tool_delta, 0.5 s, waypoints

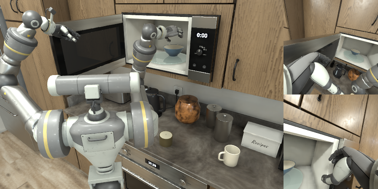R 165 220 1119, 34 66 67, 82 -55 12, 43, tips 13 12 104, 18 67 105, 3 67 105, -10 68 102, -23 70 92. L -321 184 996, 77 63 10, 13 1 -99, 81, tips 13 10 103, 18 -89 104, 3 -89 105, -11 -90 102, -24 -88 86. Camera 930, -2 45 89, 100 4 0

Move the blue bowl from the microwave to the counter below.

R622441628495480436501t499499500i500500500m500500500r500500500l500500500 L500500500
